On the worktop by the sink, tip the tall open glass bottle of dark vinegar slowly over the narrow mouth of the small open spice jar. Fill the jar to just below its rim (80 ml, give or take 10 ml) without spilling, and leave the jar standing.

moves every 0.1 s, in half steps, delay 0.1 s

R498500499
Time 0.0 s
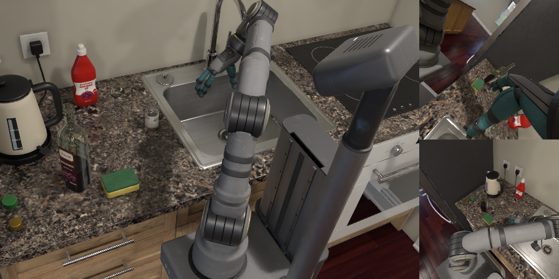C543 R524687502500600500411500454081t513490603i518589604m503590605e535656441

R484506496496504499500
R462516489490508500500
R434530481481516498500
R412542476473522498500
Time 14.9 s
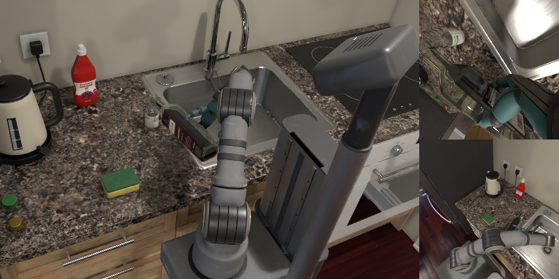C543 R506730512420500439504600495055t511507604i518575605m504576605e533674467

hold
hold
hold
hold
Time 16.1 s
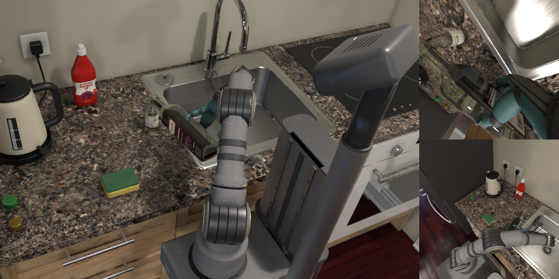C543 R506730512420500439504600495055t511507604i518575605m504576605e533674467

hold
hold
R499496496
R499496496498500500500
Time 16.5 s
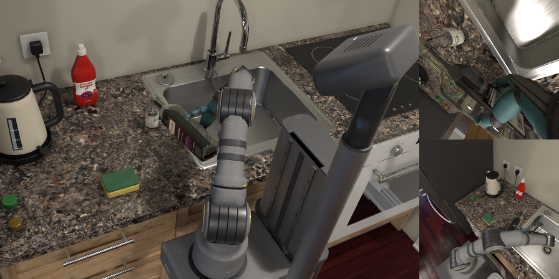C543 R506730512420500439504600495055t511507604i518575605m504576605e533674467

R500494498
R500494498498500499500
hold
hold
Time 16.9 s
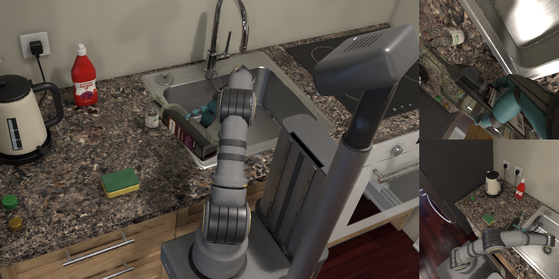C543 R506730512420500439504600494055t511507604i518575605m504576605e533674468

R498496499
hold
hold
hold
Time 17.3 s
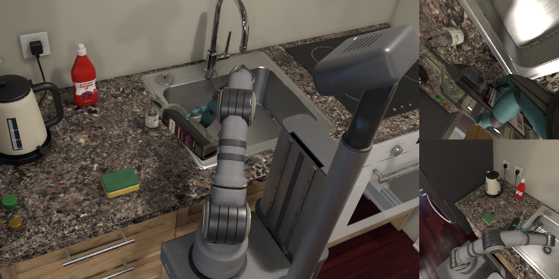C543 R506730512420500439505600494055t511507604i518575605m504576605e533674467

hold
hold
hold
hold
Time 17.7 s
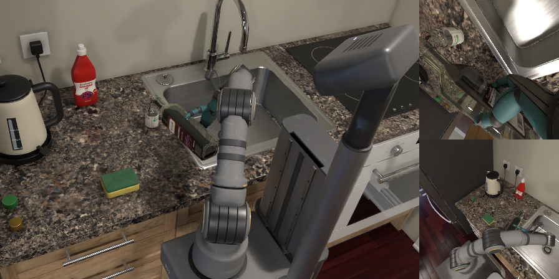C543 R506730512420500439505600494055t511507604i518575605m504576605e533674468

hold
hold
hold
hold
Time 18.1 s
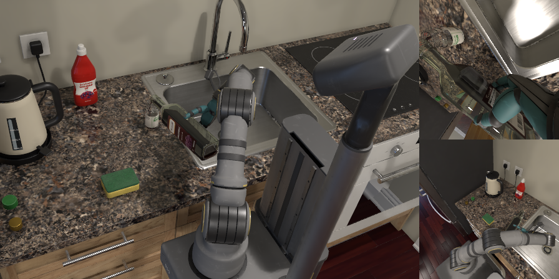C543 R506730512420500439505600494055t511507604i518575605m504576605e533674468

R497498497498500499500
R497496497
hold
hold
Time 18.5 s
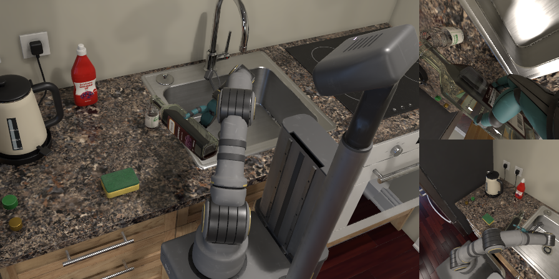C543 R506730512420500439505600493055t511507604i518575605m504576605e533674468

hold
hold
hold
hold
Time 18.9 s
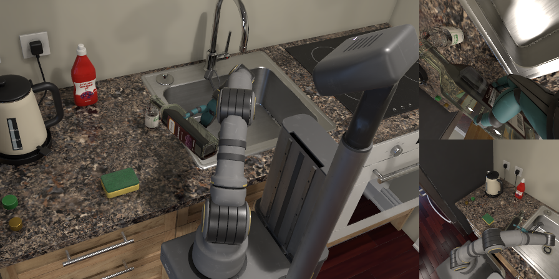C543 R506730512420500439505600493055t511507604i518575605m504576605e533674468

Rt505539489i499469494
hold
hold
R500496498t504538490i499470495
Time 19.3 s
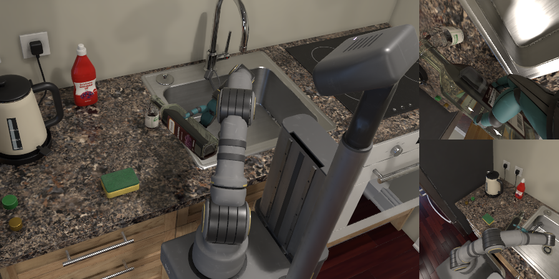C543 R506730512420500439505600493055t511507605i519575605m504576605e533674468

R500494498
hold
R500494498t504537490i498471495m500482497
hold
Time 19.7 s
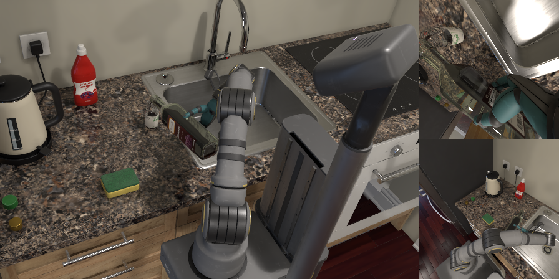C543 R506729512420500439505600493055t511507605i519574605m504576605e533674467

Rt504539489i498470494
hold
hold
Rt504538490i499470495
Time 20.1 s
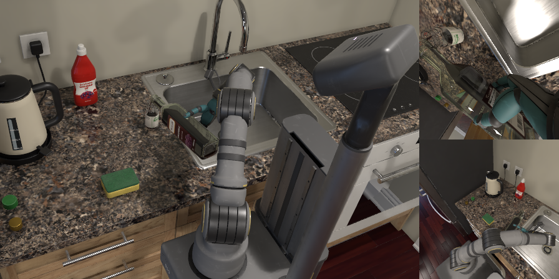C543 R506729512420500439505600493055t511507605i518574605m504576605e533674467

hold
Rt504537490i499471495
hold
hold
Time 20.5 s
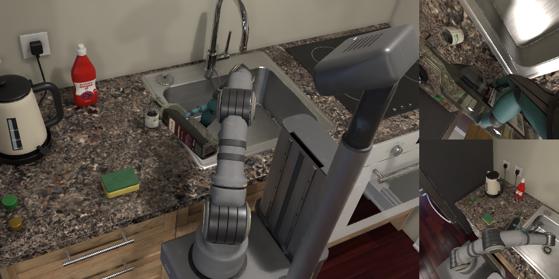C543 R506729512420500439505600493055t511507604i518574605m504576605e533674467

R498496499
hold
hold
R497498497498500499500
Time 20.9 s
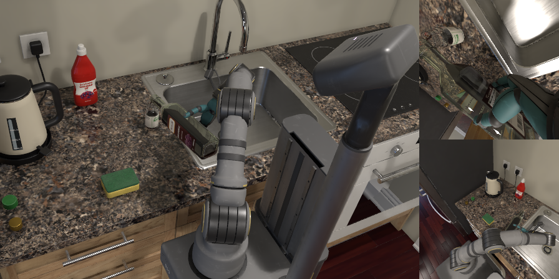C543 R506729512420500439505600493055t511507604i518574605m504576605e533674467

hold
hold
hold
hold
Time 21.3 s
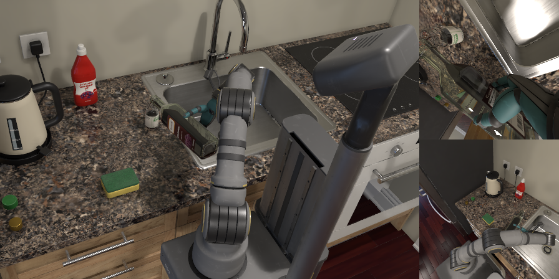C543 R506729512420500439506599492055t511507604i518574605m504576605e533674468

hold
hold
hold
R500496500
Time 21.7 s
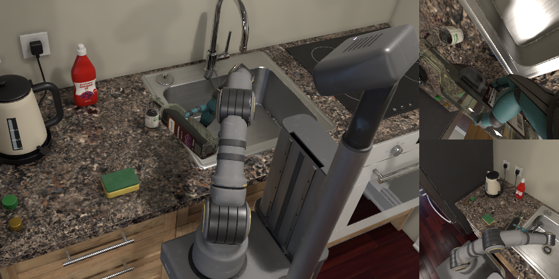C543 R506729512420500439506599492055t511507604i518574605m504576605e533674468

hold
hold
hold
hold
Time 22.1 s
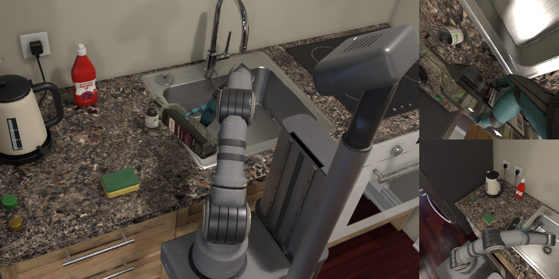C543 R506729512420500439506599492055t511507604i518574605m504576605e533674468

hold
hold
hold
hold
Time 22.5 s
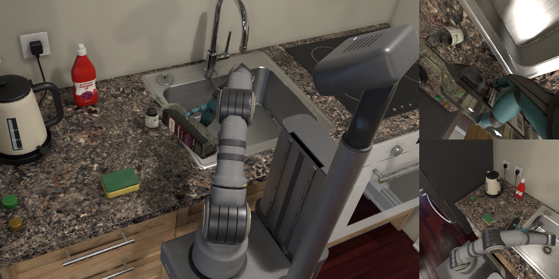C543 R506729512420500439506599492055t511507604i518574605m504576605e533674468

R498496499
R498494499
hold
hold
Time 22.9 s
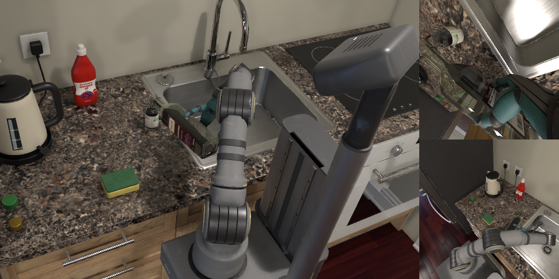C543 R506729512420500439506599492055t511507604i518574605m504576605e533674468

hold
hold
R499498496
hold
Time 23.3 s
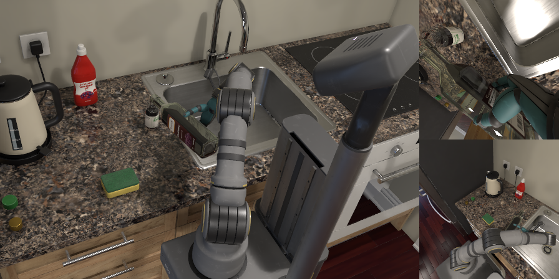C543 R506729512420500439506599492055t511507604i518574605m504576605e533674468

hold
R500498498502500501500
R500504498505500503500
R500508498510500506500
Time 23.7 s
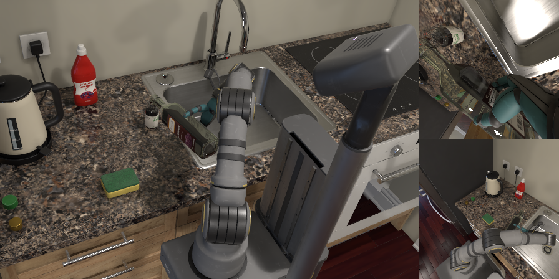C543 R506729512420500439505600492055t511507604i518574605m504576605e533674467

R499512496513500509500
R499512496513500511500
R499508496513500509500
R500504498510500508500
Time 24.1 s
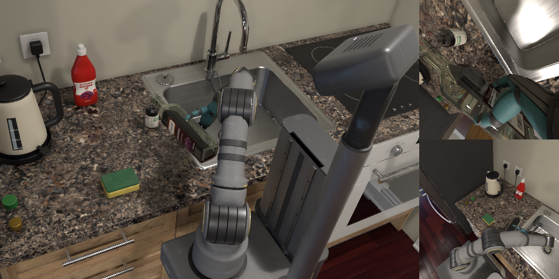C543 R506731512420500439500600499055t511507604i518574605m504576605e533673467

hold
R500496498505500503500
hold
hold
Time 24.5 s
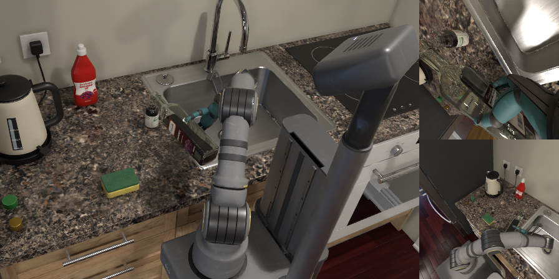C543 R506731512420500439498600503055t510507604i518574605m504576605e534673466

hold
R498498499
hold
hold
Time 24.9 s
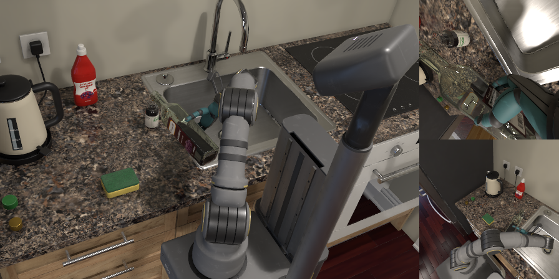C543 R506731512420500439497600504055t510507604i518574605m504576605e534672466

hold
hold
hold
hold
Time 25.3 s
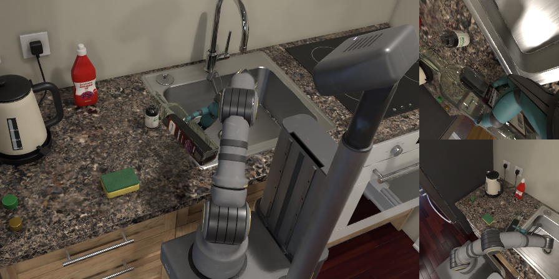C543 R506731512420500439497600504055t510507604i518574605m504576605e534672466

hold
hold
hold
hold
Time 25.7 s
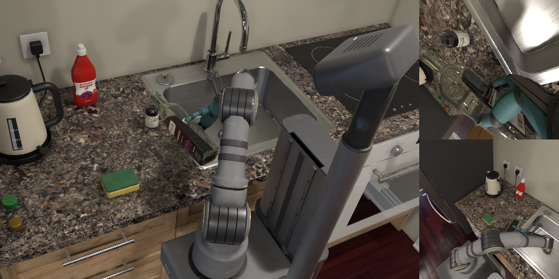C543 R506731512420500439497600504055t510507604i518574605m504576605e534672466

hold
hold
hold
hold
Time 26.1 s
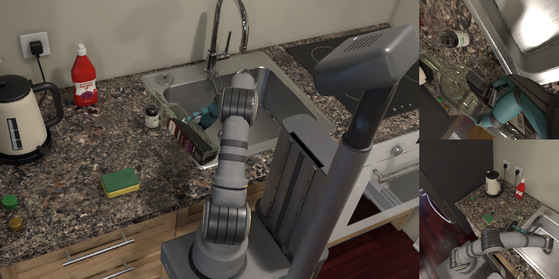C543 R506731512420500439497600504055t510507604i518574605m504576605e534672466

Rt507538490i499470495
hold
hold
hold
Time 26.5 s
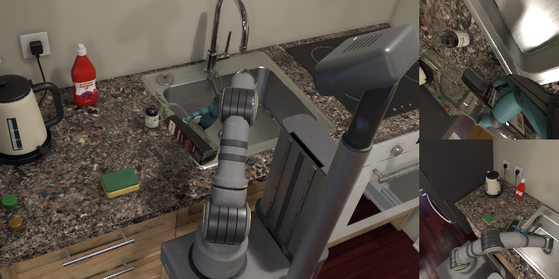C543 R506731512420500439497600504055t511507604i519574605m505576605e534672466

R484486492503498505500
R469476483511496510500
R448464472518494514500
R436460466523492519500
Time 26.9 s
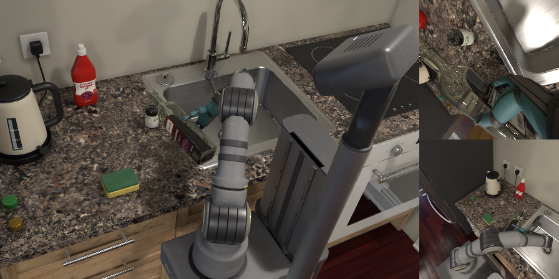C543 R503729510421500438494600507055t511507604i519574605m505576605e533671465

R422456459529490524500
R415456457532488529500
R410456454533488533500
R410460454533488533500
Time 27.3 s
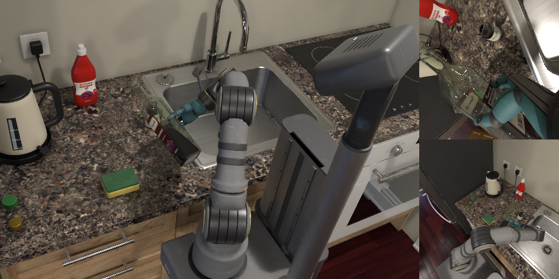C543 R491723504425500434480595523055t510507604i519574605m505576605e531665458

R411464456533488535500
R411468456531488536500
R413472457531488536500e498486474
R413474457529488536500
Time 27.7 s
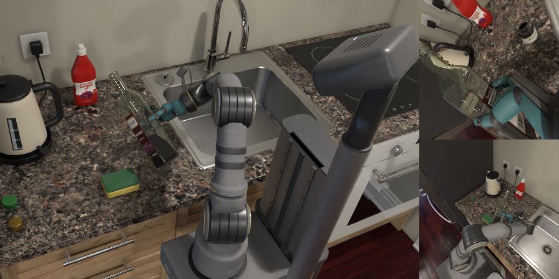C543 R476717497430498429459583538055t509507604i519574605m505576605e529660451

R415478457529488536500
R415482457528488538500
R417486456526488539500
R418490458526488539500
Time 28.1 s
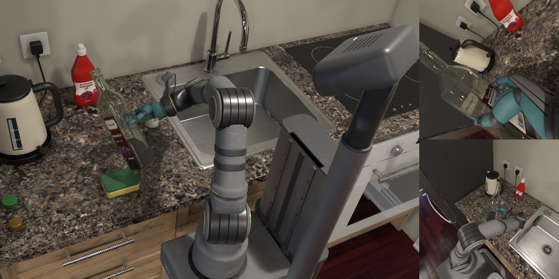C543 R463714490436497423441565547055t509507604i519574605m505576605e528659448

R420496460526488539500
R420502460525488541500
R423508461524488539500
R427514464522488540500
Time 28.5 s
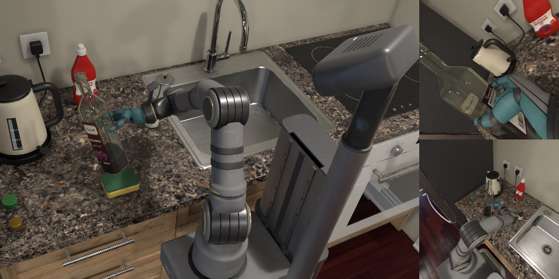C543 R450713484443495418425542550055t509507604i519574605m504575605e525661450

R435520469521488536500t509539490
R443528471518490533500
R451536475515492529500
R457544477512492526500
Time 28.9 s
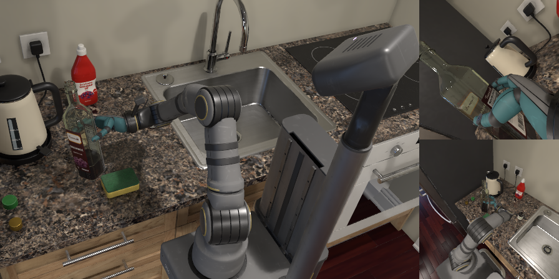C543 R439717479450494414415520549055t511506604i519573605m504575605e521666457

R467548481508494517500
R476548487506498509500
R485544489t505538490i498472494
R492536494
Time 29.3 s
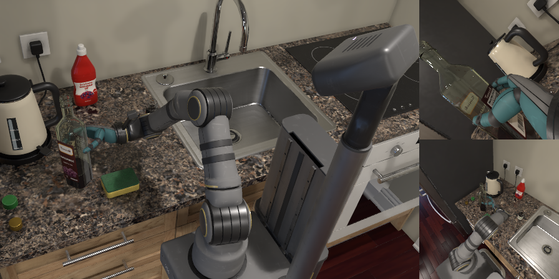C543 R434725476453494412412509547055t512506604i519573605m504574605e517672464

R497526497
R500516498i500474496m500486498
R500508498t505538491i500475496
Rt505537492
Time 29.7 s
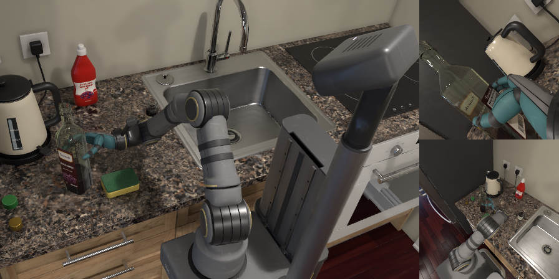C543 R433730476452494412412508547055t512505604i518572605m503573605e516675466

Rt504536492i499476496m500487498
Rt503536492
Rt503537492i499475496
Rt503539491i499474496m500486498
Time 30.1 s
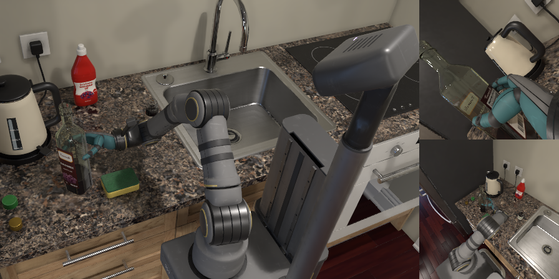C543 R433730476452494412412508547056t512505604i518572605m504573605e516676467

Rt501520498i499487499m500493499
Rt501500500i500499500m500499500
Rt500499500i500501500m500501500
Rt500499500i500502500m500502500
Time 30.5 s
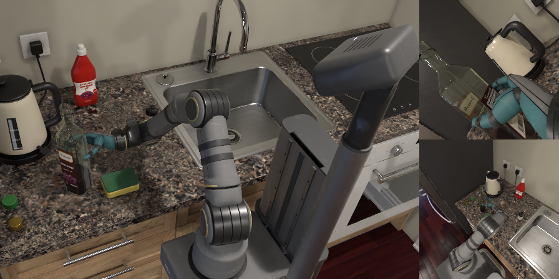C543 R433730476452495412412508547058t512503604i518573605m504574605e516676467

Rt500499500i500503500m500503500
Rt500499500i500503500m500503500
Rt501493499i500508500m500508500
Rt501490499i500508500m500511500
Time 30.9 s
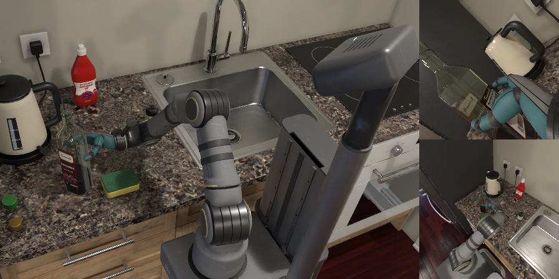C543 R433730476452495412412509547064t512500604i518576605m504577605e516676467

Ri500507500m500508500
R498500499t502495500i500502500m500502500
Rt501502501m500498500
Rt500504501
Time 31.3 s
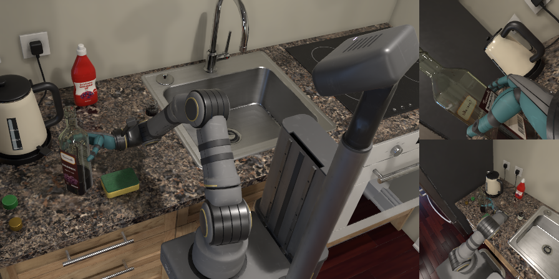C543 R433730476452495412412509547081t513490603i518584605m504585605e516676467

R503498505t500499500i500506499m500505500e507504504
R508492517e512504505
R516484533
R525472550502500501500
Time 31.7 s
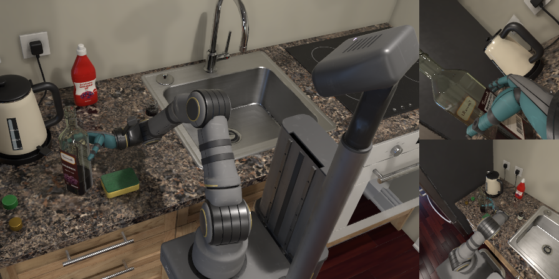C543 R434729477452495412412509547081t513490603i518589604m504589605e517676467

R532460562505500503500
R536446570507500504500
R536438570507500504500
R535434566510500506500
